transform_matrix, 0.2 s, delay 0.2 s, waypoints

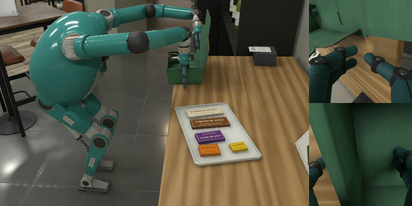R 584 -111 801, 5 -2 -100, 0 100 -2, 110, tips 0 -64 145, 12 63 147, -12 63 147. L 665 232 831, 14 -74 -66, 21 67 -71, 10, tips 0 14 145, 12 -13 147, -12 -13 147. Base. Camera 615 -1522 1487, -12 86 -50, 99 11 -3
right matrix: -0.999 0.004 0.045 0.584 0.003 1.000 -0.025 -0.111 -0.045 -0.025 -0.999 0.801; gripper: 0.110; thumb: 0.000 -0.064 0.145; index: 0.012 0.063 0.147; middle: -0.012 0.063 0.147
left matrix: -0.967 0.215 0.137 0.665 0.045 0.674 -0.737 0.232 -0.251 -0.706 -0.662 0.831; gripper: 0.010; thumb: 0.000 0.014 0.145; index: 0.012 -0.013 0.147; middle: -0.012 -0.013 0.147
base: 0.000 0.000 0.000

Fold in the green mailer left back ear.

right matrix: -0.999 0.001 0.041 0.582 -0.002 0.998 -0.060 -0.113 -0.041 -0.060 -0.997 0.790; gripper: 0.108; thumb: 0.000 -0.065 0.146; index: 0.012 0.058 0.149; middle: -0.012 0.062 0.147
left matrix: -0.965 0.237 0.112 0.668 0.091 0.705 -0.704 0.185 -0.246 -0.669 -0.702 0.827; gripper: 0.011; thumb: 0.000 0.015 0.146; middle: -0.012 -0.014 0.146
base: -0.001 0.000 0.000
